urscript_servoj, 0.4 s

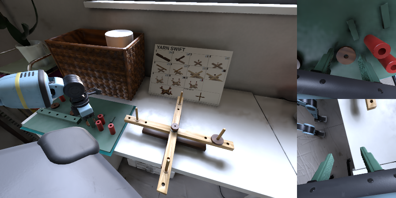R joints 111 45 -66 92 102 -97 -63, 533 -211 181, -13 33 -93, 93 37 0, 62. L joints 130 103 -115 119 80 -76 6, 320 519 26, 0 0 -100, -21 -98 0, 56. Torso joints 337. Base. Head 39 41. Camera 202 53 510, 58 48 -66, 64 -77 0
servoj([1.9305, 0.7822, -1.1565, 1.6096, 1.7739, -1.6935, -1.0996]) # right
rq_move(110) # right
servoj([2.2676, 1.8023, -2.0088, 2.0840, 1.3930, -1.3236, 0.1004]) # left
rq_move(125) # left
set_torso([0.337])
set_base([0.000, 0.000, 0.0000])
set_head([0.6884, 0.7221])

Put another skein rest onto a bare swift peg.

servoj([2.2684, 1.8042, -2.0025, 2.0863, 1.3955, -1.3303, 0.1000]) # left
rq_move(179) # left
set_base([0.000, 0.000, -0.0001])
